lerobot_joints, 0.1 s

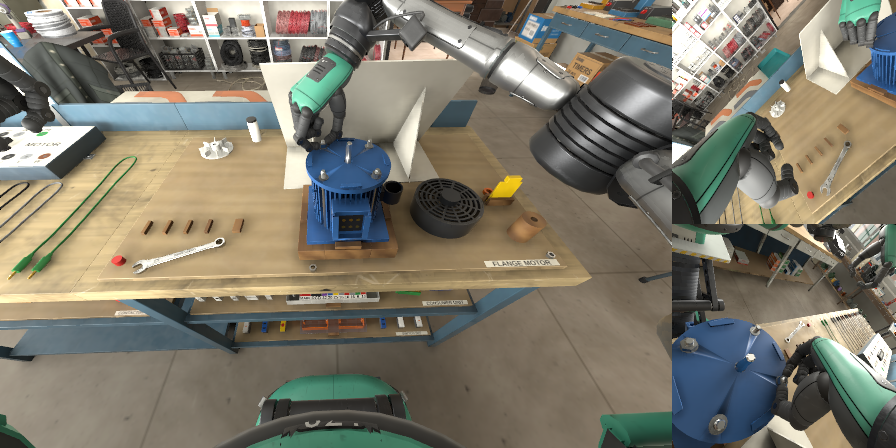R joints 101 16 -78 62 123 -93 -74, 513 12 177, 0 1 -100, -57 82 1, 3, tips 18 33 107, 18 59 108, 7 43 74, -10 40 66, -21 39 60. L joints 121 96 -73 129 98 -88 25, 376 327 275, 0 0 -100, -98 18 0, 11, tips 18 -28 107, 17 -66 107, 6 -43 74, -10 -40 66, -21 -39 60. Torso joints 227. Base. Head -2 43. Camera 144 -3 411, 63 -2 -78, -3 -100 1
{"right_j1.pos": 100.7, "right_j2.pos": 16.4, "right_j3.pos": -77.7, "right_j4.pos": 62.1, "right_j5.pos": 122.6, "right_j6.pos": -93.4, "right_j7.pos": -74.2, "right_grip.pos": 4, "right_thumb_x.pos": 17.6, "right_thumb_y.pos": 32.9, "right_thumb_z.pos": 106.9, "right_index_x.pos": 18.2, "right_index_y.pos": 59.3, "right_index_z.pos": 108.0, "right_middle_x.pos": 6.6, "right_middle_y.pos": 43.3, "right_middle_z.pos": 73.9, "right_ring_x.pos": -10.1, "right_ring_y.pos": 40.1, "right_ring_z.pos": 66.2, "right_little_x.pos": -20.9, "right_little_y.pos": 39.4, "right_little_z.pos": 59.8, "left_j1.pos": 120.6, "left_j2.pos": 95.8, "left_j3.pos": -73.2, "left_j4.pos": 128.7, "left_j5.pos": 98.0, "left_j6.pos": -87.9, "left_j7.pos": 24.8, "left_grip.pos": 12, "left_thumb_x.pos": 17.7, "left_thumb_y.pos": -28.3, "left_thumb_z.pos": 107.0, "left_index_x.pos": 17.4, "left_index_y.pos": -65.7, "left_index_z.pos": 107.4, "left_middle_x.pos": 6.1, "left_middle_y.pos": -43.4, "left_middle_z.pos": 74.3, "left_ring_x.pos": -9.9, "left_ring_y.pos": -40.4, "left_ring_z.pos": 65.9, "left_little_x.pos": -21.1, "left_little_y.pos": -38.8, "left_little_z.pos": 59.8, "t1.pos": 226.9, "forward.pos": 0.0, "left.pos": 0.0, "turn_left.pos": 0.0, "pan.pos": -1.9, "tilt.pos": 42.9}

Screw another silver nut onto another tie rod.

{"right_j1.pos": 101.5, "right_j2.pos": 20.7, "right_j3.pos": -79.3, "right_j4.pos": 68.6, "right_j5.pos": 122.5, "right_j6.pos": -86.2, "right_j7.pos": -65.0, "right_grip.pos": 3, "right_thumb_x.pos": 17.6, "right_thumb_y.pos": 30.9, "right_thumb_z.pos": 106.9, "right_index_x.pos": 19.2, "right_index_y.pos": 54.3, "right_index_z.pos": 108.0, "right_middle_x.pos": 6.5, "right_middle_y.pos": 43.4, "right_middle_z.pos": 74.2, "right_ring_x.pos": -10.1, "right_ring_y.pos": 40.1, "right_ring_z.pos": 66.3, "right_little_x.pos": -20.6, "right_little_y.pos": 39.4, "right_little_z.pos": 59.8, "left_j1.pos": 120.7, "left_j2.pos": 95.8, "left_j3.pos": -73.0, "left_j4.pos": 128.7, "left_j5.pos": 98.1, "left_j6.pos": -88.1, "left_j7.pos": 24.9, "left_grip.pos": 12, "left_thumb_x.pos": 17.6, "left_thumb_y.pos": -28.0, "left_thumb_z.pos": 106.9, "left_index_x.pos": 17.3, "left_index_y.pos": -65.4, "left_index_z.pos": 107.3, "left_middle_x.pos": 6.0, "left_middle_y.pos": -43.5, "left_middle_z.pos": 74.6, "left_ring_x.pos": -9.9, "left_ring_y.pos": -40.1, "left_ring_z.pos": 65.2, "left_little_x.pos": -20.9, "left_little_y.pos": -38.7, "left_little_z.pos": 59.8, "t1.pos": 226.2, "forward.pos": 0.2, "left.pos": 0.2, "turn_left.pos": 0.0, "pan.pos": -1.9, "tilt.pos": 42.9}
